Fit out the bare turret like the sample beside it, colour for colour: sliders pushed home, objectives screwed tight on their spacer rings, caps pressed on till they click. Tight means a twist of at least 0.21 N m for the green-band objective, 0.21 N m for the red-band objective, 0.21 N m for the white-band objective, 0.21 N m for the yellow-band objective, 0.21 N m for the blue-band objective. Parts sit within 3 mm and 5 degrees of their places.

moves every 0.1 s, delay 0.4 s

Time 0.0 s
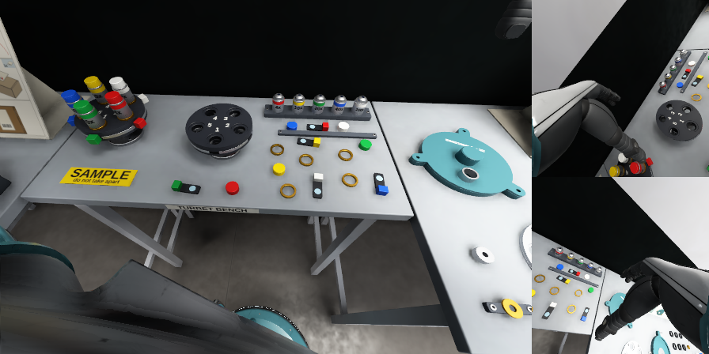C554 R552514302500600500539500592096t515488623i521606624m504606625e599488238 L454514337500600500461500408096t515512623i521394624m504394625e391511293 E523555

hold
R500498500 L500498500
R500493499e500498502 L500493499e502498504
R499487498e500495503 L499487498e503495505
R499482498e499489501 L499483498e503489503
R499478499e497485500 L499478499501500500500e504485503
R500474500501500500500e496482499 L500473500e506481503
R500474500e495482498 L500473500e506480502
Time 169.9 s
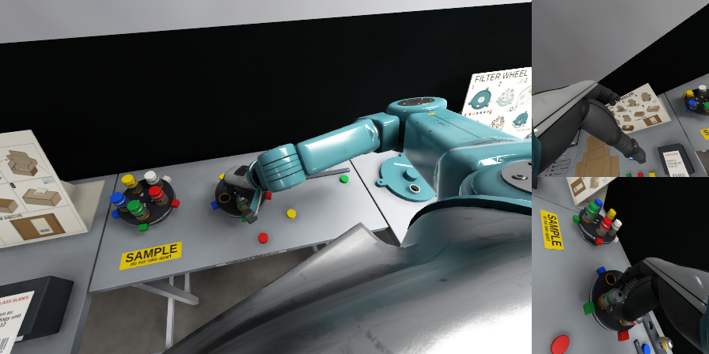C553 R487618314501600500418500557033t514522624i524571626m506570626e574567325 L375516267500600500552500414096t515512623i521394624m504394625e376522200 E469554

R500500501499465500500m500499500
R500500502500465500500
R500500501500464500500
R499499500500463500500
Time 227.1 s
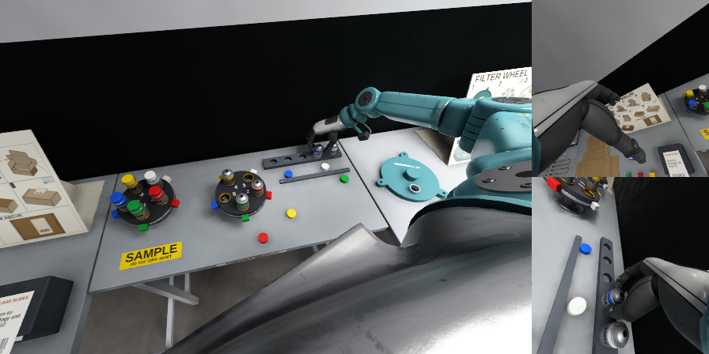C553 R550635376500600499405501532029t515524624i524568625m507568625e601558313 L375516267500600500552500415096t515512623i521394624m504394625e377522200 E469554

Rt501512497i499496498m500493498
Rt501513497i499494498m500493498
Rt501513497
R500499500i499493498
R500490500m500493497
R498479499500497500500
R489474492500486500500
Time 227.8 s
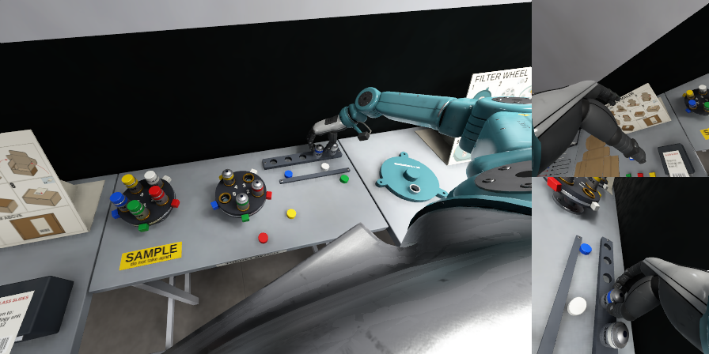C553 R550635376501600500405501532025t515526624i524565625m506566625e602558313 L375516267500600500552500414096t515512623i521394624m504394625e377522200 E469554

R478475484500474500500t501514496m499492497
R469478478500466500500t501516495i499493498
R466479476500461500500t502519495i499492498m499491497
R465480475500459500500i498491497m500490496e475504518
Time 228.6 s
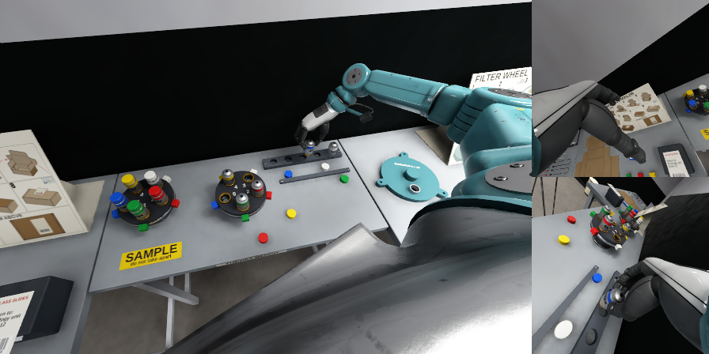C553 R538621367501600500401501484024t515526624i524565625m506566625e598557316 L375516267500600500552500415096t515512623i521394624m504394625e377522200 E469554

R465486475500459500500
R464486474499459500500
R465487474499459499500
R465488475500460500500e453491510
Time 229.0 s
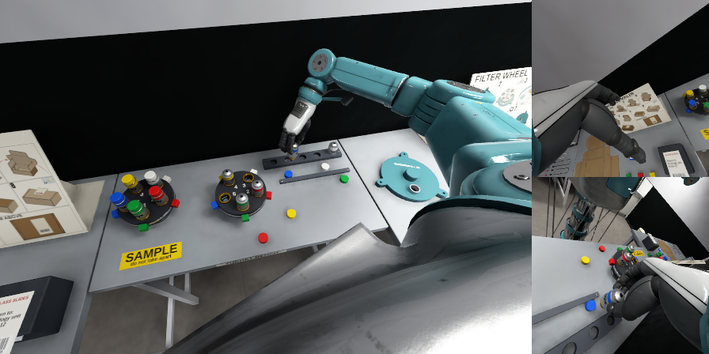C553 R522613355500600501435501424024t515526624i523565625m506565625e584559324 L375516267500600500552500415096t515512623i521394624m504394625e377522200 E469554

R465489475500460500500e454480509
R465491474500459500500e451472507
R465493474500459500500t501519495i499491498e449470503
R465495475500460500500e448470497
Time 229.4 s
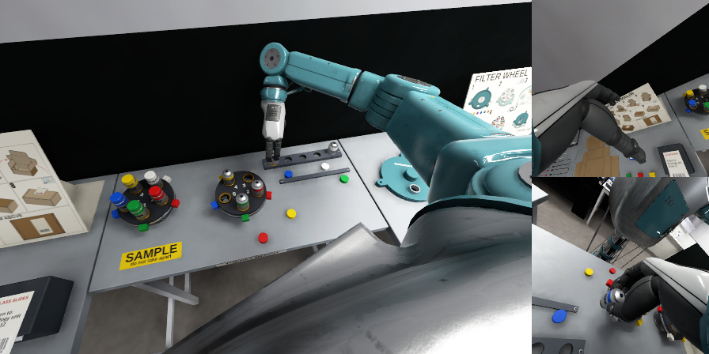C553 R506608344500600500491500400024t515526624i523565625m506565625e565559330 L375516267500600500552500415096t515512623i521394624m504394625e377522200 E469554

R465498475500460500500e447472491
R465502475500460500500e447480486
R467508476500461500500e450488482
R474516481500469500500e462499483
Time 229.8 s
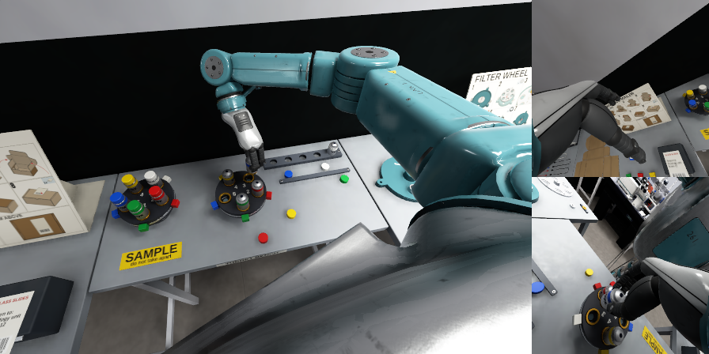C553 R491604333500600500550500413024t515526624i524565625m506565625e544549333 L375516267500600500552500415096t515512623i521394624m504394625e377522200 E469554

R482520487500479500500e474507486
R491518492500489500500
R497511497500496501500
R500507500
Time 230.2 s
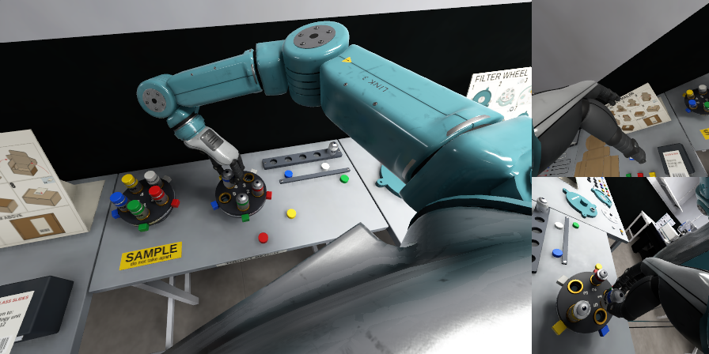C553 R477606323500600500590500455024t515526624i524565625m506565625e522540327 L375516267500600500552500415096t515512623i521394624m504394625e377522201 E469554

R500504500
hold
hold
hold
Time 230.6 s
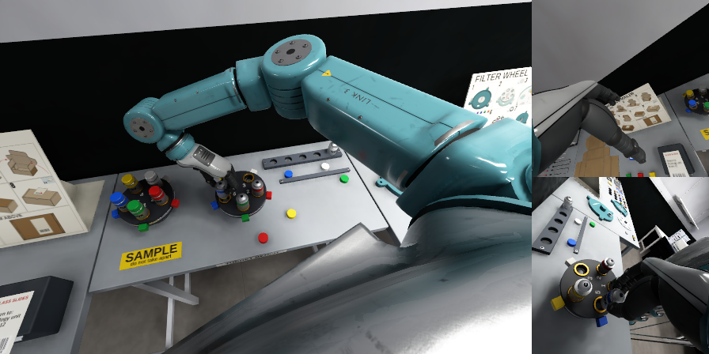C553 R473613320500600500595500469024t515526624i524565625m506565625e514543323 L375516267500600500552500415096t515512623i521394624m504394625e377522201 E469554

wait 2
R500500500
R500502501501499499500
R500505501
R500506500501500500500
R500505500
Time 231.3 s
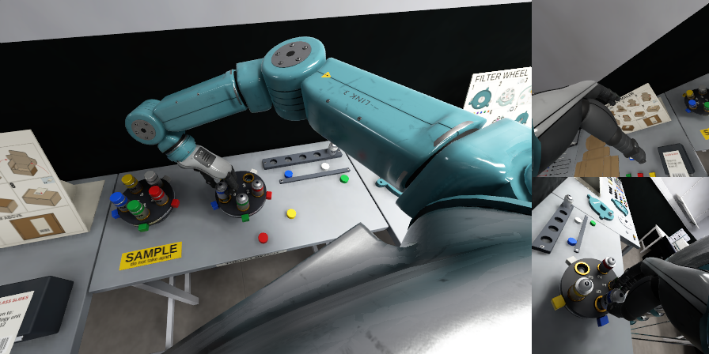C553 R473614320500600500595500469024t515526624i524565625m506565625e514544323 L375516267500600500552500415096t515512623i521394624m504394625e377522201 E469554

R501505500
R500506500
R500506500
R500504500
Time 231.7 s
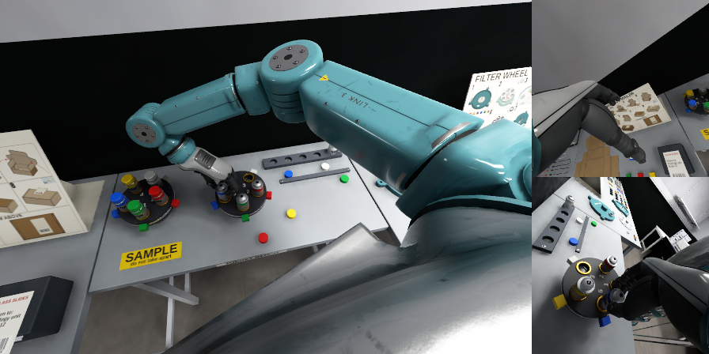C553 R473616320500600501595500470024t515526624i524565625m506565625e513545322 L375516267500600500552500415096t515512623i521394624m504394625e377522201 E469554

hold
hold
R500500500499515500500
R499500499499531500500e507505504
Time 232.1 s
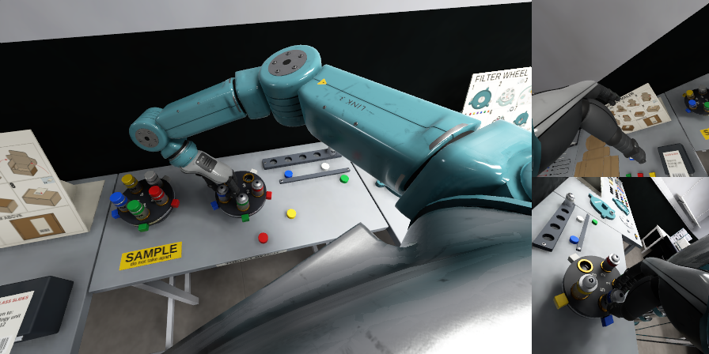C553 R473618320500600501595500469024t515526624i524565625m506565625e513546322 L375516267500600500552500415096t515512623i521394624m504394625e377522200 E469554

R499500499500545500500
R499500499500554501500e526505513
R500500500500558501500
R500500500500559500500e545503517
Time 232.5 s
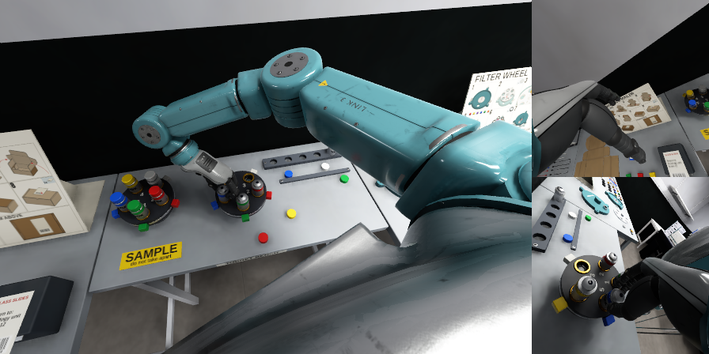C553 R473618320500600501589500455024t515526624i524565625m506565625e514547322 L375516267500600500552500415096t515512623i521394624m504394625e377522201 E469554

R499500500499560500500
R499500501500560501500e555497513
R500500501500559501500
R500500501500557501500e551490505
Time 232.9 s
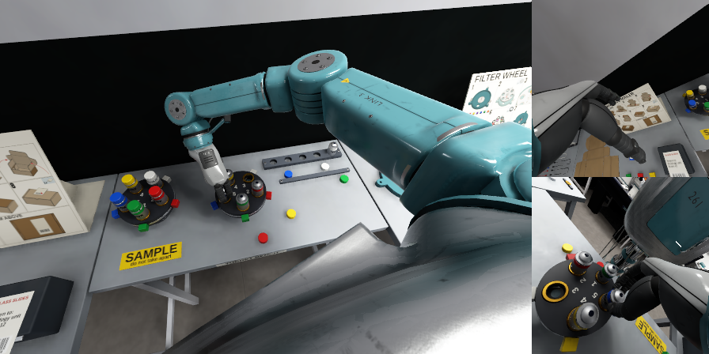C553 R473619320500600501541501409024t515526624i524565625m506565625e524549327 L375516267500600500552500414096t515512623i521394624m504394625e376522200 E469554

R500500501500549501500
R500500501500540501500e522478502
R500500501500535500500
R500500501500532500500
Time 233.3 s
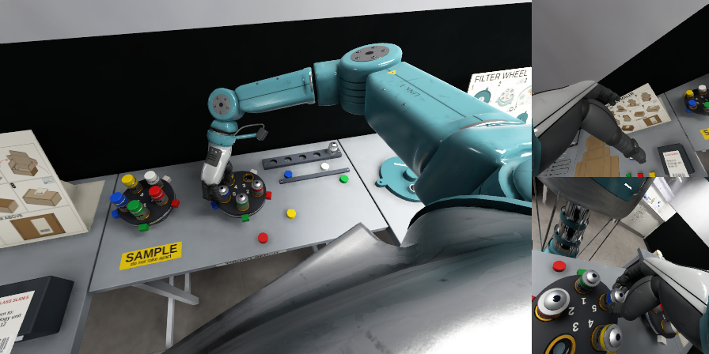C553 R473619320501600501455501411024t515526624i524565625m506566625e547549333 L375516267500600500552500414096t515512623i521394624m504394625e376522201 E469554

R501500501500528500500e502480500
R501500500500525500500e507501499
R500500500500525500500e514522498
R500500500500526500500e516533497
